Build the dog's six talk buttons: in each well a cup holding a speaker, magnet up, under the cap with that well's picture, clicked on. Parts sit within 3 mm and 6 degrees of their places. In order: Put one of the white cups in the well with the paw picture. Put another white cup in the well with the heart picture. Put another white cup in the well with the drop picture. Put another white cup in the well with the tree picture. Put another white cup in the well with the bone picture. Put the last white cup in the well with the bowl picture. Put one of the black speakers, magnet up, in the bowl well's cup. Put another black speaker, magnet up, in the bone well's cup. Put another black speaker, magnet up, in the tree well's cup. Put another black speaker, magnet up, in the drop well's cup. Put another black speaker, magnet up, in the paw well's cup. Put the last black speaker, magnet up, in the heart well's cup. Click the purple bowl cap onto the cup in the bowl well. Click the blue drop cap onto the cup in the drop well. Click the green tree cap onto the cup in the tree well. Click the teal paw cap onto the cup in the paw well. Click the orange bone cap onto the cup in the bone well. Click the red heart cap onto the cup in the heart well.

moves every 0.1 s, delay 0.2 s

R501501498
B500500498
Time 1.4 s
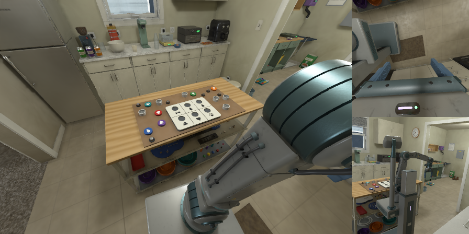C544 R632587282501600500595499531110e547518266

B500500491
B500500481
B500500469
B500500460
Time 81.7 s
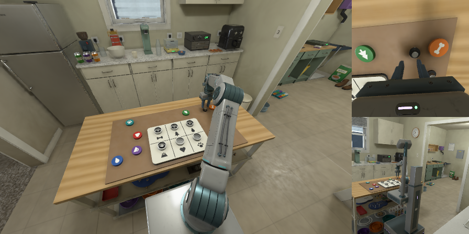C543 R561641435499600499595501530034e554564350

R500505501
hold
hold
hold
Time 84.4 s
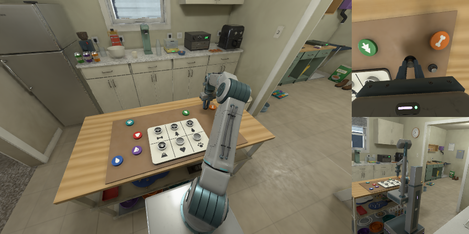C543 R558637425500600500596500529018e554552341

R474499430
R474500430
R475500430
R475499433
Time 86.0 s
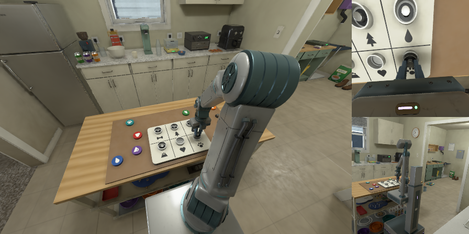C543 R535639363500600500596500529018e538520299

R501510499
R500514499
R500515500
R500514500
R500512500
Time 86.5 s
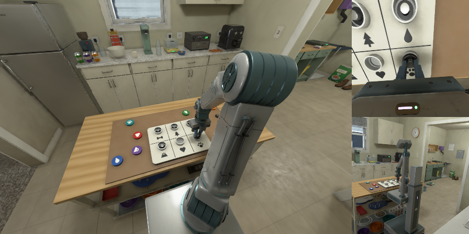C543 R535643363500600499596500529018e539522303

R500508500
R500506500500500500510
R500503500500500500503
hold
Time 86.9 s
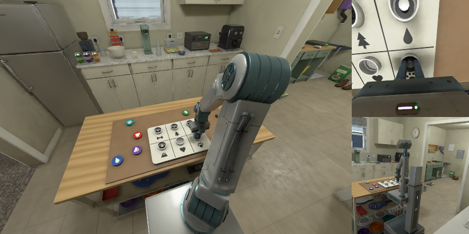C543 R535648363500600500596500529018e540523306

hold
hold
R500500500
hold
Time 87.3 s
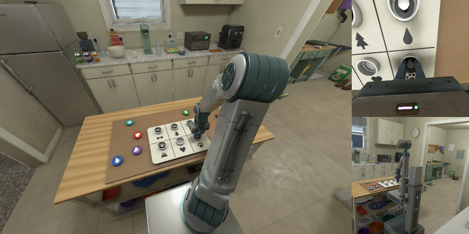C543 R535648363500600500596500529021e540523306

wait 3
R500491500
R501482501
R506480507e501496489
R513486515e508501499
R526493530
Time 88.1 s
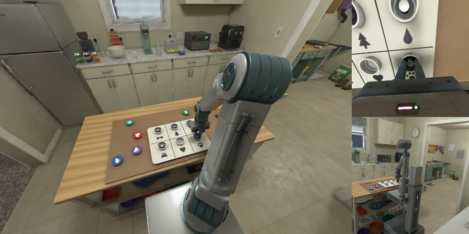C543 R535645363500600500596500529021e540522304

R537498543500499500513
R546501552
R549501556
R550500557
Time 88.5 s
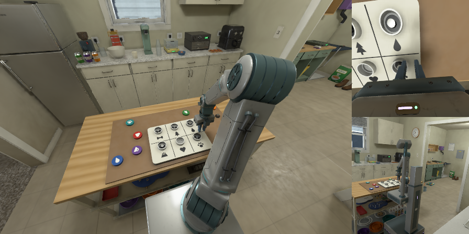C543 R547641376500600499596500530034e548527311

R550501557
R550501557
R549501556
R542501549e522540531
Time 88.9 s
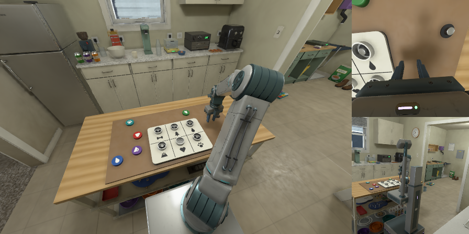C543 R567641399500600499595501530034e559540326

R533502538
R520504523
R509507512
R502507504
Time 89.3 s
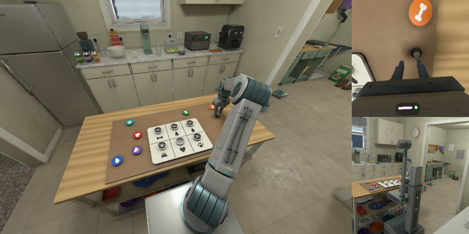C543 R581642415500600499596501530034e565552335

R500505501
hold
hold
R500500500
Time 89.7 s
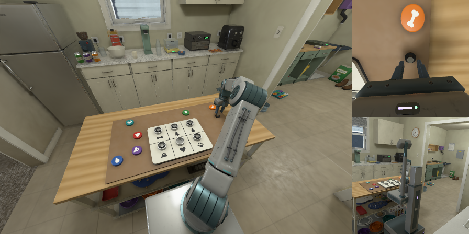C543 R584644419500600500596500530034e566556338

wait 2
R500504500
R500509500
R501514500
R501515500
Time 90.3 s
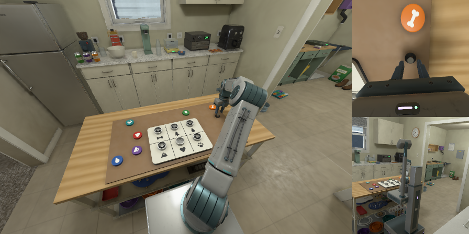C543 R584645419500600500596500530034e566556338

R500512500
R500508500
hold
R500501500
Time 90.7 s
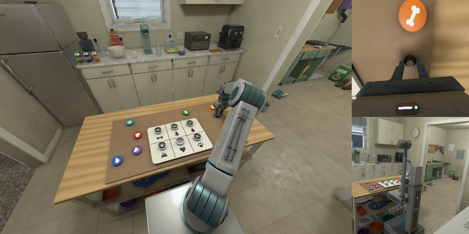C543 R584650419500600500596500530034e567558340

hold
R500500500500500500466
R500500500
hold
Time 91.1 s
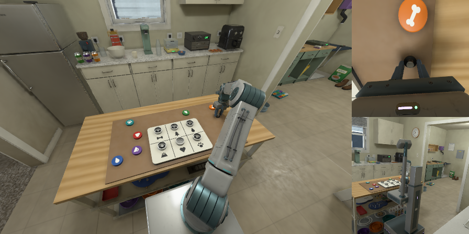C543 R584651419500600500596500530034e567558340

hold
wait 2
R493490494
R485478487
R471464476
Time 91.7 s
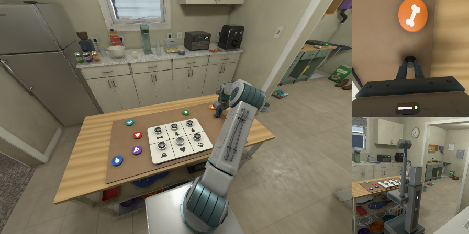C543 R584651419500600500596500530018e567558340

R459461466
R449469458
R445483454
R444494453
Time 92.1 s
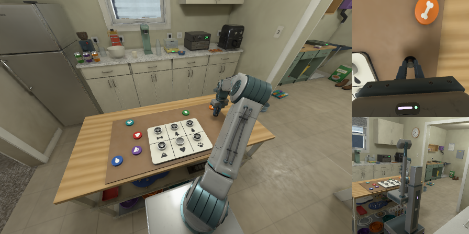C543 R574640410500600500596500530018e561545331

R444498453e474472468
R444499453e474475468
R444500453e473478469
R444500453e472480470
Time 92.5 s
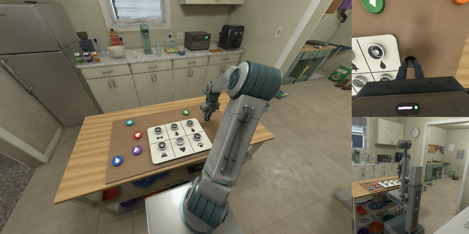C543 R549635389500600500596500530018e547528314

R444500453e473483470
R444499454
R446499455
R454500461
